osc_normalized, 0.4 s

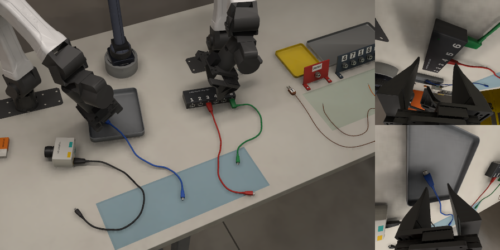R 201 -104 56, 0 45 -90, -28 86 43, 39. L 210 226 46, -4 -49 -87, 100 -1 -5, 70. Camera 1041 -243 1063, -56 26 -78, 36 93 6

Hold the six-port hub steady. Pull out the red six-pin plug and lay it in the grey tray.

[0.001, 0.435, 0.198, 0.056, -0.358, 0.519, -0.56, 0.068, -0.005, 0.179, 0.009, 0.207, 0.661, -0.14]
